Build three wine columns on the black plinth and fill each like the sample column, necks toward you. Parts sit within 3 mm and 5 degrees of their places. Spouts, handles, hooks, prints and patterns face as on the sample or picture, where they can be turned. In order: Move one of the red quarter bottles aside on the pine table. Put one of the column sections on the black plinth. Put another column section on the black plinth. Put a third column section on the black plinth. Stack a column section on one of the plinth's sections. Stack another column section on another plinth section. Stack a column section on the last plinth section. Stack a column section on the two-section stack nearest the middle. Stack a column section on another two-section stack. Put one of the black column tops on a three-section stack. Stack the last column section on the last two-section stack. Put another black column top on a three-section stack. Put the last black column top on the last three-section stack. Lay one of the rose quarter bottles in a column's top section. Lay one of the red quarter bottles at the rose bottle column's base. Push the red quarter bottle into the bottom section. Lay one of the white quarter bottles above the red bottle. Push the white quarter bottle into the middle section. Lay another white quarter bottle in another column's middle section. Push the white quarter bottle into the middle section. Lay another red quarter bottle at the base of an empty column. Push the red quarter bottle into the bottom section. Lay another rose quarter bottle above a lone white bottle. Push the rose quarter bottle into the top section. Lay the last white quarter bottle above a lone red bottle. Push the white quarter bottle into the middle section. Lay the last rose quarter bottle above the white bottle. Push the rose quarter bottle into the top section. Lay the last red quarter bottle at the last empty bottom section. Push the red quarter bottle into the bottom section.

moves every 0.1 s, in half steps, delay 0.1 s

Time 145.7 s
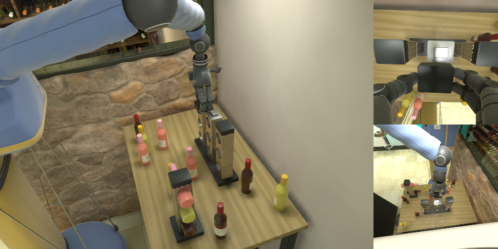C537 R510666501499600500529500404062t500457676i515541678m485541678e478537406

R532512503501498496500
R512506501
hold
hold
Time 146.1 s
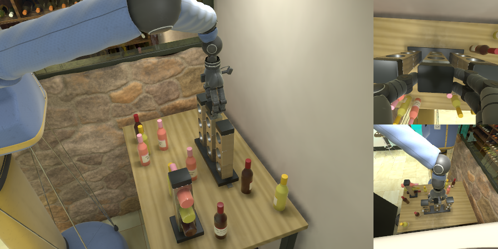C537 R517669501500600500530500405062t500457676i515541678m485541678e478538407

hold
hold
R495504503501500498500
R496508501
